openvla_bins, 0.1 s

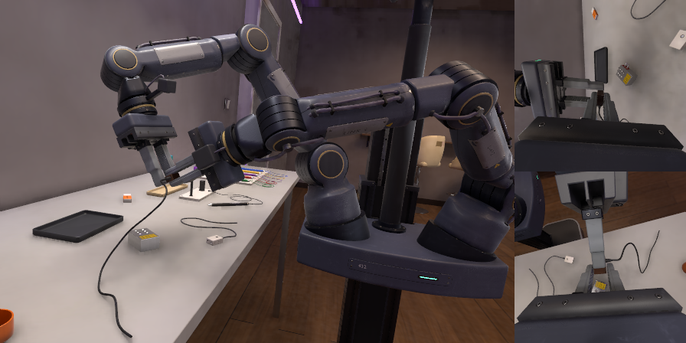R -172 12 632, 39 92 -5, -40 11 -91, 25. L -150 9 623, -84 38 40, 39 92 -6, 11. Camera 281, 9 -98 -16

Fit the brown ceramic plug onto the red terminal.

128 128 128 128 128 128 94 128 128 128 128 128 128 0
